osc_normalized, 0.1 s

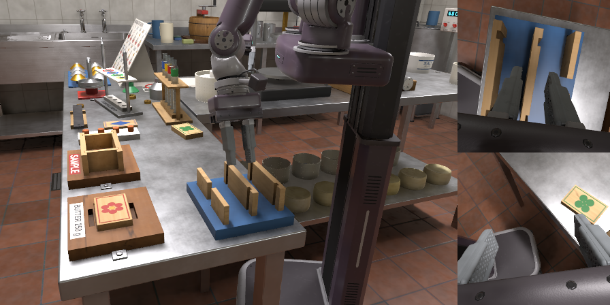R 278 -66 185, 7 68 -73, 100 -8 2, 94. L 236 446 110, -17 36 -92, 91 41 -1, 30. Base. Camera 231 1138 413, 4 -92 -39, -100 -6 3

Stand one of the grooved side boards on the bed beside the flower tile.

[0.000, 0.000, 0.000, 0.000, 0.000, 0.000, -1.00, -0.004, 0.002, -0.015, 0.000, 0.000, 0.000, 0.37, 0.000, 0.000, 0.000]
